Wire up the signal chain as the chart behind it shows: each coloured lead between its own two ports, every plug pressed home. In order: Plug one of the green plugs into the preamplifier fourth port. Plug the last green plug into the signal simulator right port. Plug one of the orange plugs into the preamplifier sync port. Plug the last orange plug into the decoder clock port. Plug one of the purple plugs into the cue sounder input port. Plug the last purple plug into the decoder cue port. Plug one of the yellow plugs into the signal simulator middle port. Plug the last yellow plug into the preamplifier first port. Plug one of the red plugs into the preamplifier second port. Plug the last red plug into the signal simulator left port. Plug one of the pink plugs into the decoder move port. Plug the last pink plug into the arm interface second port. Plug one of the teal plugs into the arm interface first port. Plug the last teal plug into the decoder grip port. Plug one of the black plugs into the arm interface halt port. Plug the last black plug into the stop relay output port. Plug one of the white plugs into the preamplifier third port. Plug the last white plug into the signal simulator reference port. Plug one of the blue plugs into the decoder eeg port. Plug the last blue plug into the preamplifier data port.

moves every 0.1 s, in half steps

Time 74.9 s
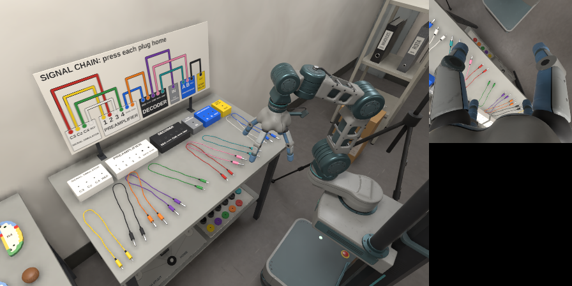C544 R558660420500600500435500424161t500407658i593500658m500593658r407500658e627615427

Rt500501500i499500500m500499500r501500500
R510502510t500512500i488500500m500488500r512500500
R525504526
R544506544t500511499i489500499m500489499r511500499
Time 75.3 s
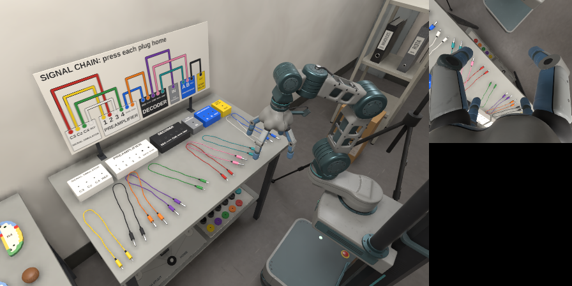C544 R561661423500600500435500424146t500418658i583500658m500583658r417500658e630615428

R559510559t500511499i490500499m500490499r510500499
R571512570t500512500i489500500m500489500r511500500
R578512577t500512500i488500500m500488500r512500500
R581514580t500513500i488500500m500488500r512500500
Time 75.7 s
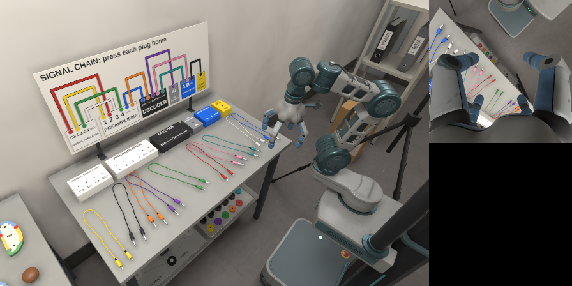C544 R577664438499600500435499424118t500433657i570500658m500570658r430500658e644617433

R581514582t500512500i488500500m500488500r512500500
R581514582t500512500i488500500m500488500r512500500
R581514582t500512500i488500500m500488500r512500500
R583514583t500512500i488500500m500488500r512500500
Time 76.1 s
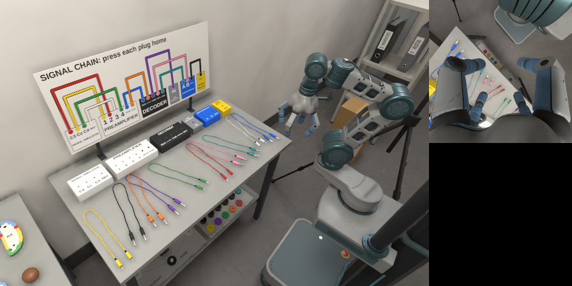C544 R594667455499600499435499424088t500449657i555500658m500555658r445500658e659619434

R583514583t500512500i488500500m500488500r512500500
R576512577t500512500i488500500m500488500r512500500
R567510569t500512500i488500500m500488500r512500500
R556508556t500512500i487500500m500488500r512500500
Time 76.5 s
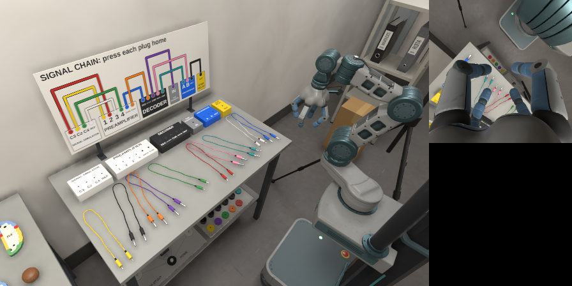C544 R609669471500600499435499424058t500464658i541500658m500541658r459500658e668620433

R542508543t500512500i487500500m500487500r513500500
R525504528t500512500i487500500m500487500r513500500
R510502512t500505500i487500500m500487500r513500500
R502500502t500505500i492500500m500489500r511500500
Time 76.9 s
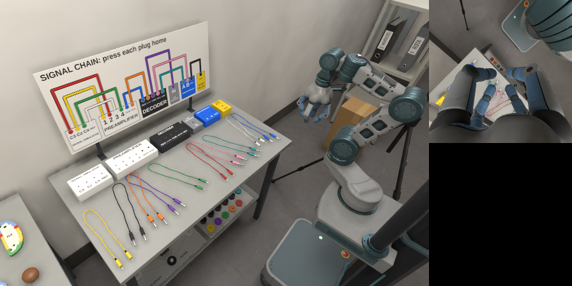C544 R614670475500600500435500424031t500476658i526500658m500526658r474500658e670620432

Rt500504500i494500500m500494500r506500500
Rt500504499i495500498m500495498r505500498
R500498500i497500499m500497499r503500499
R500488500t500501500i498500500m500499500r501500500e498490500
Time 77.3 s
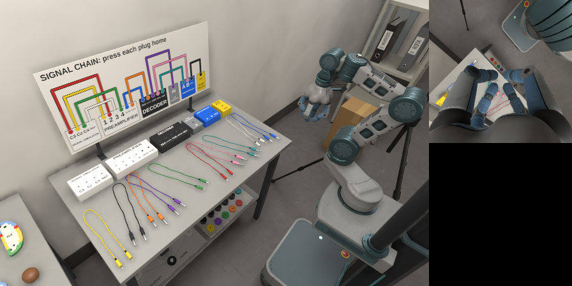C544 R614670475500600500435500424021t500480657i521500657m500520657r480500657e669620432

R500472500t500500501e498472500
R500458500e500458500
R500448500e498454500
R500448500e498456502
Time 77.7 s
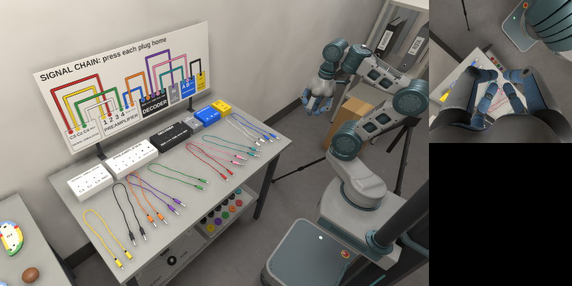C544 R614660475500600500435500424022t500480658i520500657m500521657r479500657e669613432

R498454500e500458502
R500460500e500458500
R500472500e502458498
R500488500
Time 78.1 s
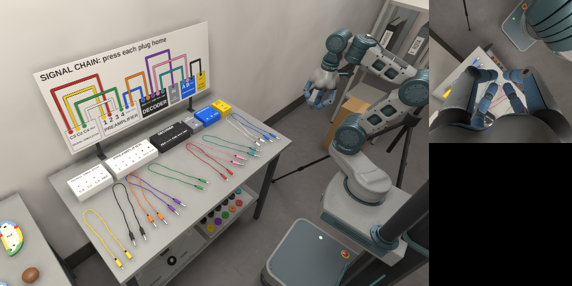C544 R614653475500600500435500424022t500480658i520500657m500521657r479500657e669604432

R500498500
hold
hold
hold
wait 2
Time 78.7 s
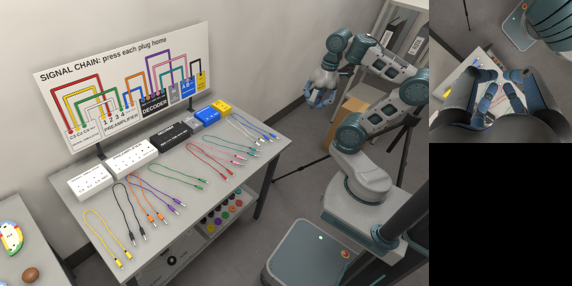C544 R614653475500600500435500424022t500480658i520500657m500521657r479500657e669603432

B499500502
B497500504
B496500507
B495500508
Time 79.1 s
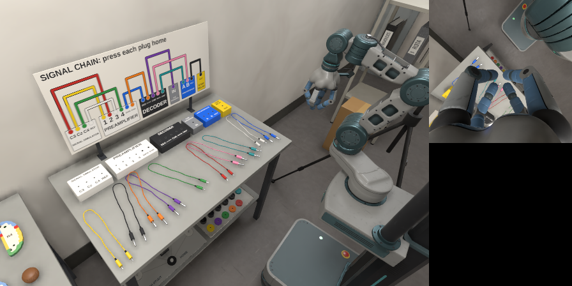C544 R614653474500600500436500423022t500480658i520500657m500521657r479500657e670603431

B493500510
B492500511
B492500513
B491500513
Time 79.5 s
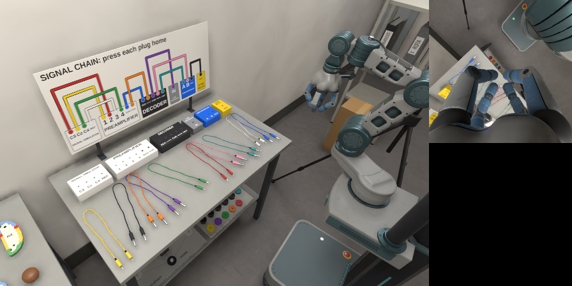C544 R614653470500600500439500421022t500480658i520500657m500521657r479500657e671603429

B490500514
B490500515
B490500515
B490500515
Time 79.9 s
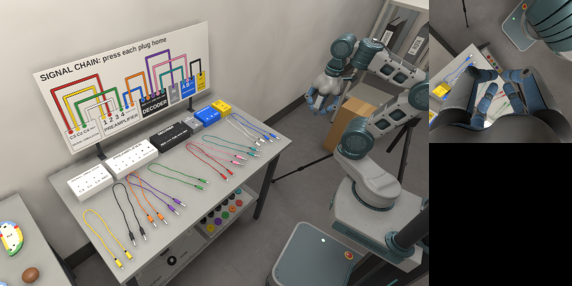C544 R614653465500600500442500418022t500480658i520500657m500521657r479500657e673603426

B490500515
B490500514
B491500513
B491500513
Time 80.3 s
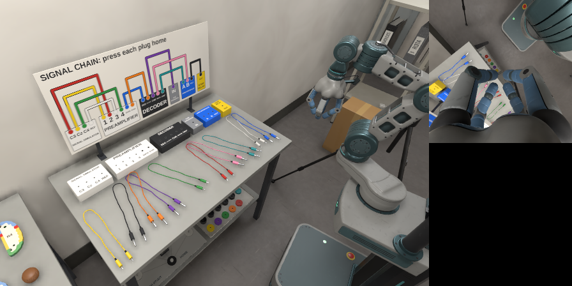C544 R615653459500600500446500416022t500480658i520500657m500521657r479500657e676603423

B492500512
B493500510
B494500508
B495500507
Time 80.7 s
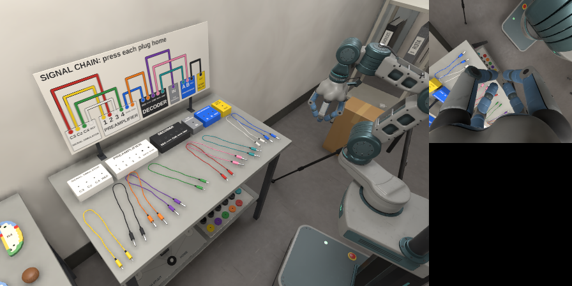C544 R615653455500600500448500414022t500480658i520500657m500521657r479500657e677603421

B497500505
B498500503
hold
B499500501
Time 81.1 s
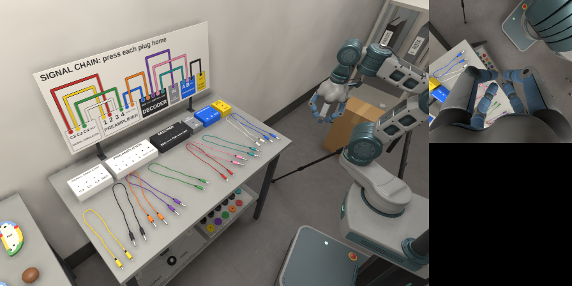C544 R616653454500600500449500414022t500480658i520500657m500521657r479500657e678603420

B499500502
B498500503
B497500504
B496500505
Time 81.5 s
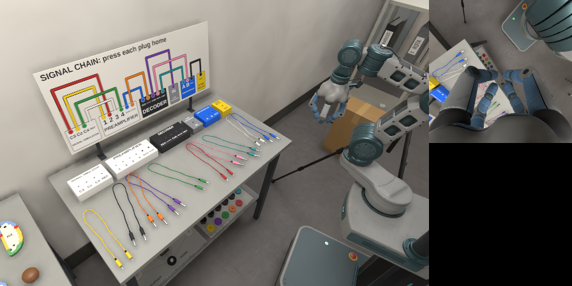C544 R616653453500600500450500413022t500480658i520500657m500521657r479500657e678603420

B496500506
B496500507
B495500508
B495500508
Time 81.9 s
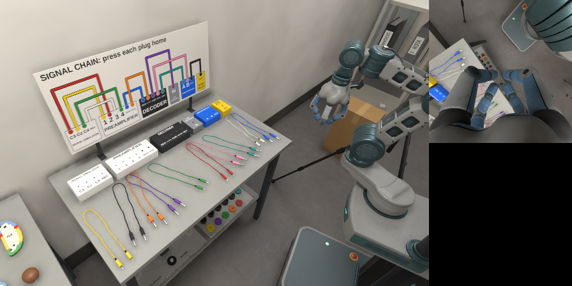C544 R616653451500600500452500412022t500480658i520500657m500521657r479500657e679603419

B495500507
B495500506
B496500506
B497500506
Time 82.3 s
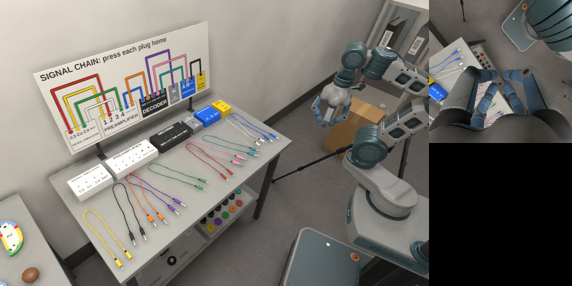C544 R617653448500600500454500411022t500480658i520500657m500521657r479500657e680603417

B497500505
B497500503
hold
B500500501
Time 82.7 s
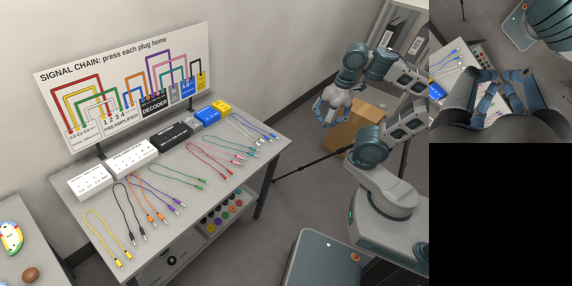C544 R617653447500600500455500411022t500480658i520500657m500521657r479500657e681603417

B502500507
B505500518
B508500531
B511500542
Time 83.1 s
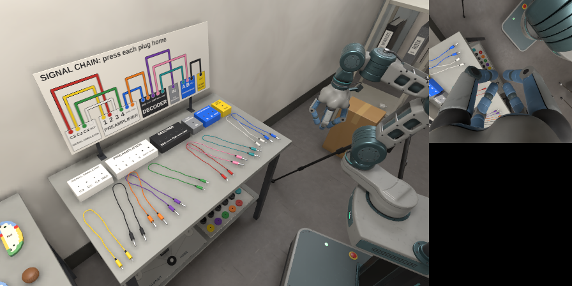C544 R612653444500600500459500409022t500480658i520500657m500521657r479500657e678603417

R498500498 B514501553
B517501562
B519501568
B520501571
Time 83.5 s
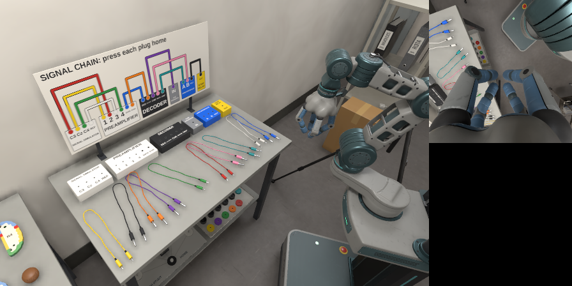C544 R596653430500600500477500403022t500480658i520500657m500521657r479500657e666603416

B520501574
B520501575
B520501574
B519501569
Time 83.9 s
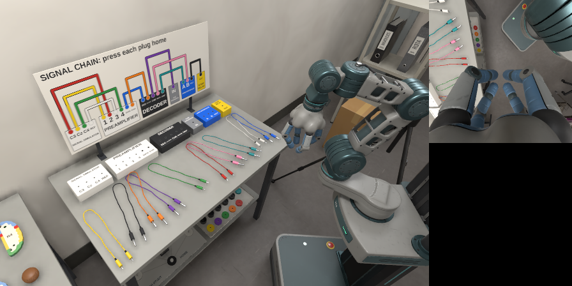C544 R580653411500600500499500400022t500480658i520500657m500521657r479500657e651603413

B517501563
B515501554
B513501544
B509500532
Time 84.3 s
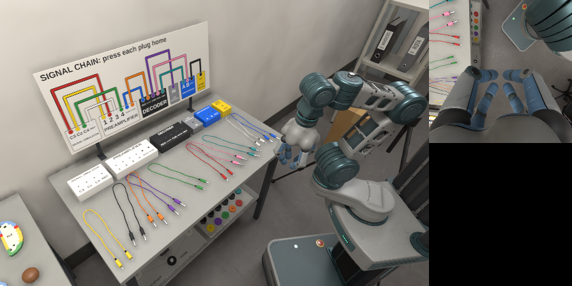C544 R572653393500600500516500401022t500480658i520500657m500521657r479500657e641603408

B505500520
R502498502 B503500509
B509500509
B522501521
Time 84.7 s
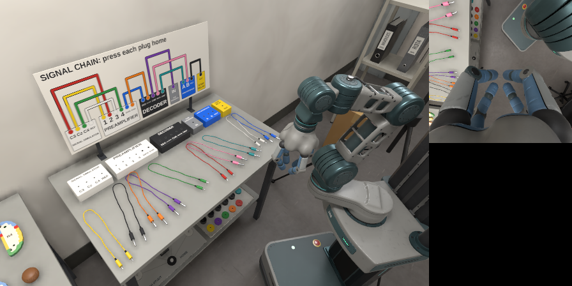C544 R569653389500600500521500402022t500480658i520500657m500521657r479500657e637603406

B536501537
B547502548
R498502498 B553503555
B555503557
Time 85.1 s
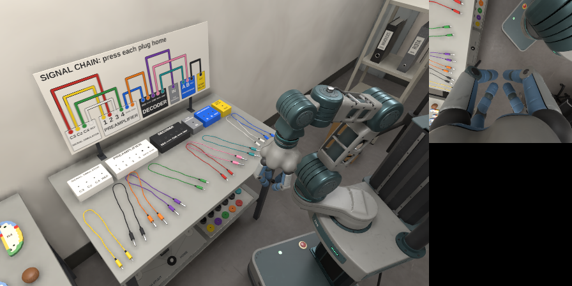C544 R551653370500600500534500406022t500480658i520500657m500521657r479500657e617603396

B552503552
B545502544
B533501532
B518501516
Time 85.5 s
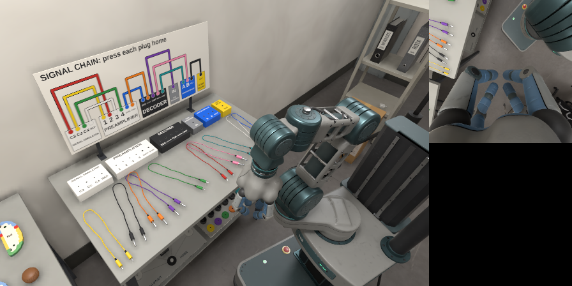C544 R536653348500600500547500412022t500480658i520500657m500521657r479500657e597603384

R503498505 B506500503
B503500492
B504500484
B507500476
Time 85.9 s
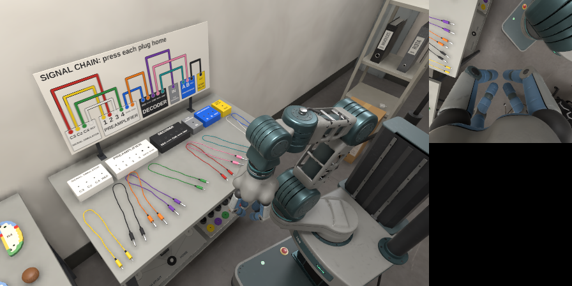C544 R533653349500600500546500411022t500480658i520500657m500521657r479500657e595603383

B510500468
R500500502 B513500461
B515500454
B517499447
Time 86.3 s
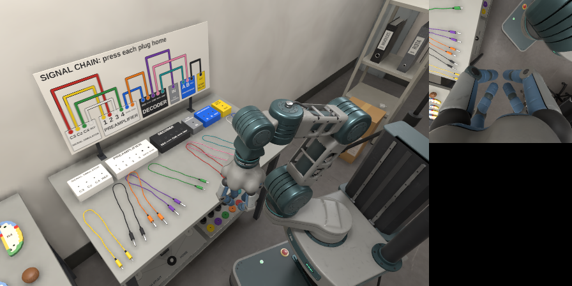C544 R526653358500600500535500406022t500480658i520500657m500521657r479500657e591603385

B519499440
B521499435
B523499431
R500500502 B524499426
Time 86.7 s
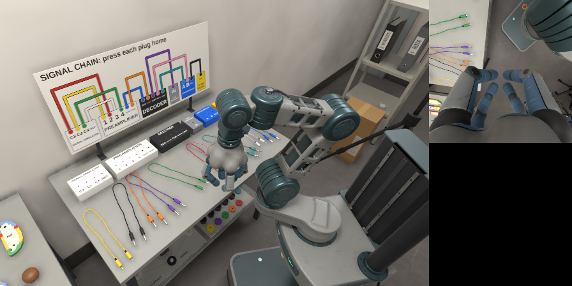C544 R516653374500600500517500401022t500480658i520500657m500521657r479500657e585603388

B525498422
B526498418
B527498417
B527498417
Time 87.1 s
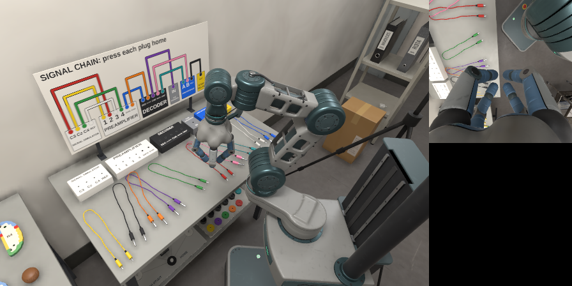C544 R509653397500600500493500400022t500480658i520500657m500521657r479500657e579603394

B527498417
B527498417
B527498418
B526498421
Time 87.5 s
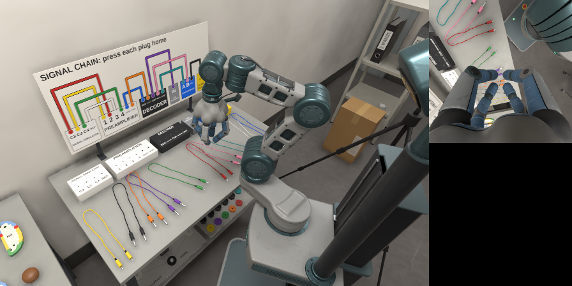C544 R507653421500600500468500405022t500480658i520500657m500521657r479500657e574603401

B525498424
B524498428
B522498433
B520498439
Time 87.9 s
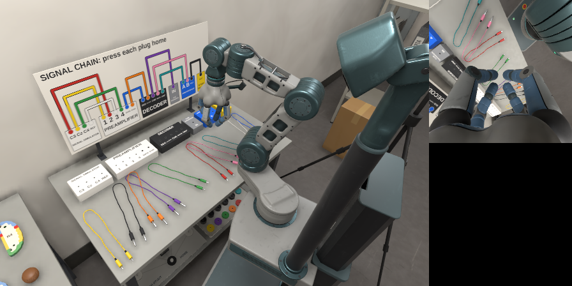C544 R510653443500600500448500415022t500480658i520500657m500521657r479500657e572603408

B518498445
R500498498 B516499452
B514499459
B512499465
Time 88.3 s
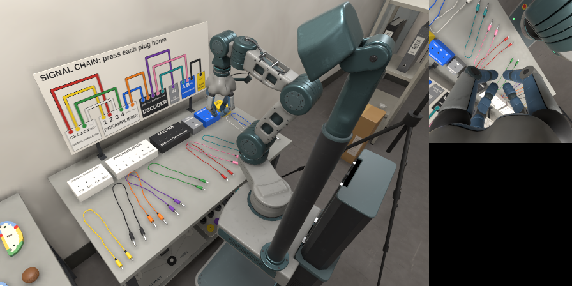C544 R515653457500600500435500424022t500480658i520500657m500521657r479500657e571603413

R500500500 B510499472
B507499481
B504499489
R498500498
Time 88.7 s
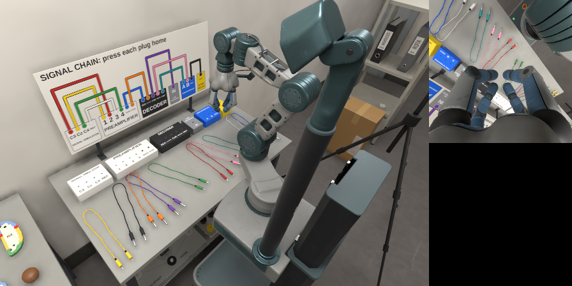C544 R518653463500600500431500428022t500480658i520500657m500521657r479500657e570603416

hold
hold
hold
R492522488498492498500 B500500500
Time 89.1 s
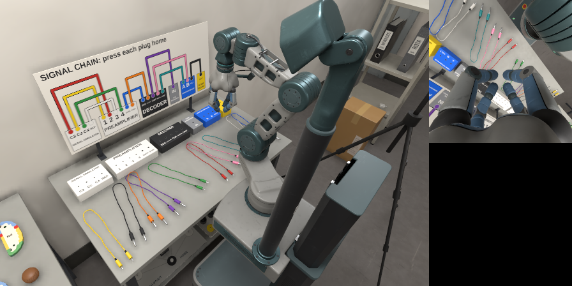C544 R518653463500600500430500428022t500480658i520500657m500521657r479500657e570603416

R485546472495484495500
R476570458492470490500
R470586449488458487500
R467600442483444484500
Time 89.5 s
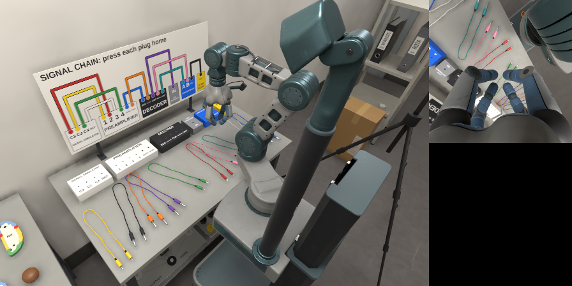C544 R513667455507600495446500416022t500480658i520500657m500521657r479500657e569603419

R462606437477436483500
R462608437473432482500
R462610437471430482500
R462610435471434482500
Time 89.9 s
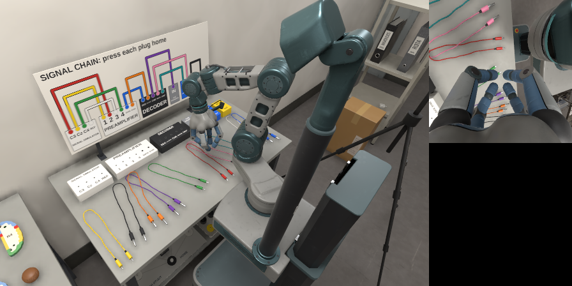C544 R506690441526595485491487401022t500480658i520500657m500521657r479500657e550598428

R462610435471440482500
R464606437475450485500
R465598442478460487500
R471580451485474493500
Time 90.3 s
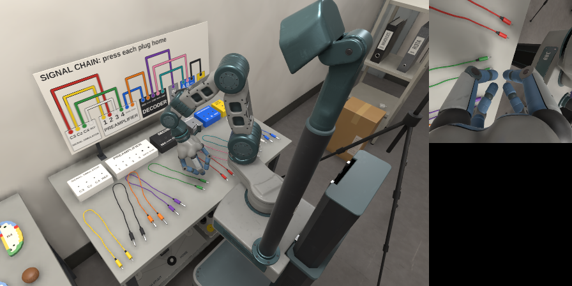C544 R499712428545587481525467409022t500480658i520500657m500521657r479500657e518602433

R479560465493486496500
R488532481
R495512493
hold
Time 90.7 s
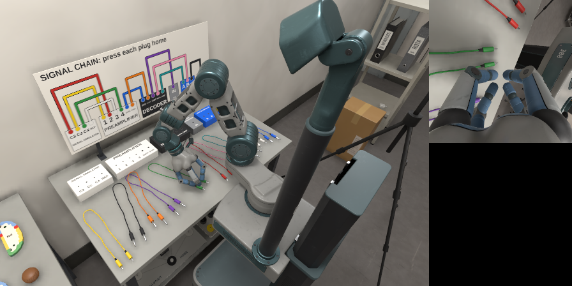C544 R496720423548585481530464412022t500480658i520500657m500521657r479500657e506606432

hold
hold
R504516509
R509532516498500500500
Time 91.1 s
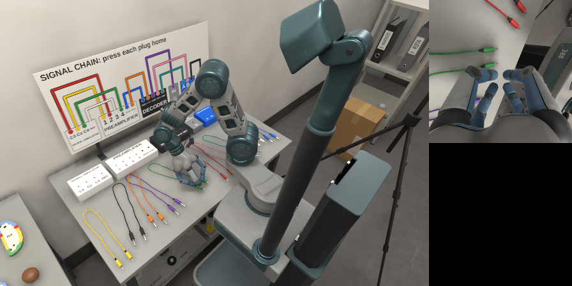C544 R497721424548586481530464412022t500480658i520500657m500521657r479500657e506606432

R510542519
R509544514
R507538507
R501528504
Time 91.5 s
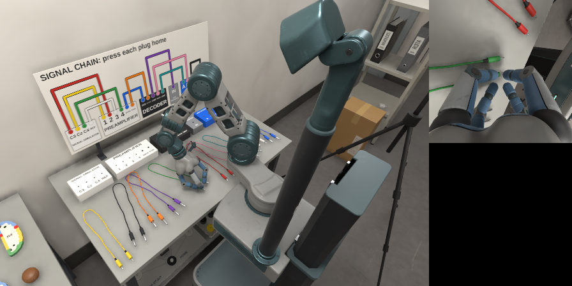C544 R499730427548585480530463412022t500480658i520500657m500521657r479500657e500610435

R500516502
hold
hold
hold
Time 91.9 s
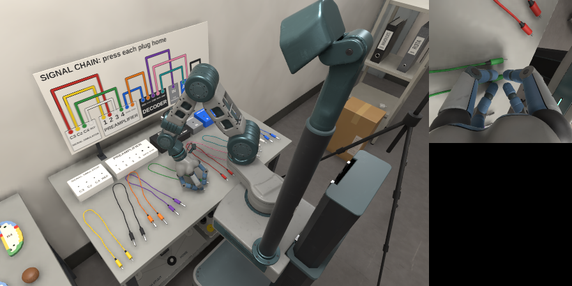C544 R499732427548585480530463412022t500480658i520500657m500521657r479500657e499612436

hold
R500502500
R500506500
R498506500
R498506500
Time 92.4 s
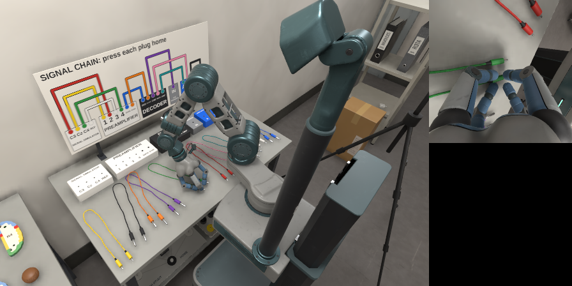C544 R499733427548585481530463412021t500480658i520500657m500521657r480500657e498612436

R500500500t500499500
Rt500498500
hold
hold
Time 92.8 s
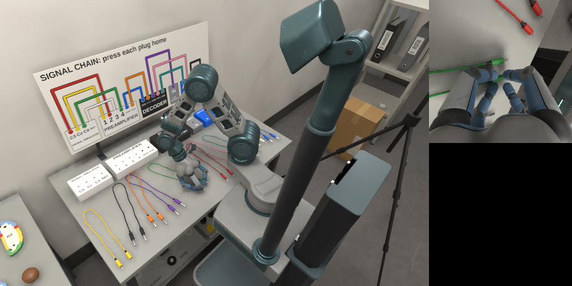C544 R499733427548586481530463412022t500480657i520500657m500521657r480500657e498612436

hold
hold
R500502500
R500506500502498502500
Rt500499501
